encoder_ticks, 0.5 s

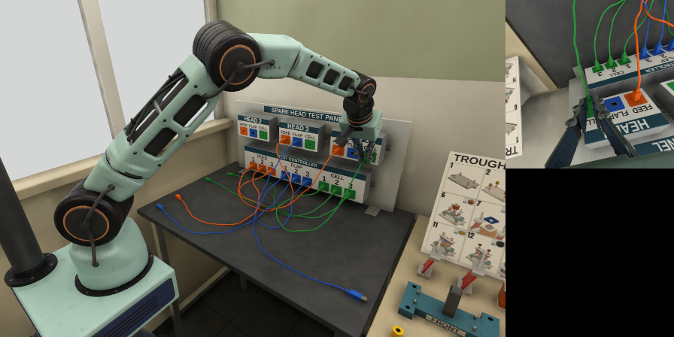R joints 44 41 27 73 -3 38 -26, 709 -276 233, 57 0 -82, 1 100 1, 13. Torso joints 373. Base. Camera -134 -508 570, 71 57 -41, 62 -79 -3
2550,2514,2355,2877,2020,2480,1755,13,373,0,0,2048

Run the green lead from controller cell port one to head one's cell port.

2517,2552,2341,2808,2006,2505,1765,0,373,0,0,2048
